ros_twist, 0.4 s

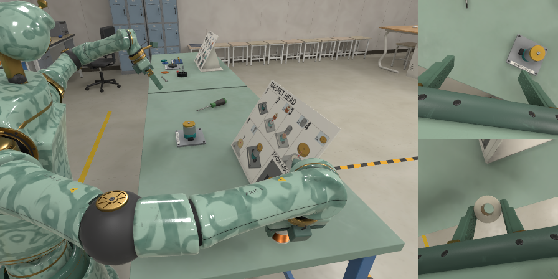R 632 -409 90, 11 42 -90, 97 -25 0, 41. L 507 397 212, 47 2 -88, 4 -100 0, 110. Base. Camera 357 -747 540, 28 83 -48, 94 -33 -2

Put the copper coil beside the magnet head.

right_twist: {linear: {x: 0.000, y: 0.000, z: 0.000}, angular: {x: 0.00, y: 0.00, z: 0.00}}
right_gripper: {position: 0.031}
left_twist: {linear: {x: 0.000, y: 0.000, z: 0.000}, angular: {x: 0.00, y: 0.00, z: 0.00}}
left_gripper: {position: 0.110}
cmd_vel: {linear: {x: 0.059, y: 0.313}, angular: {z: -0.333}}
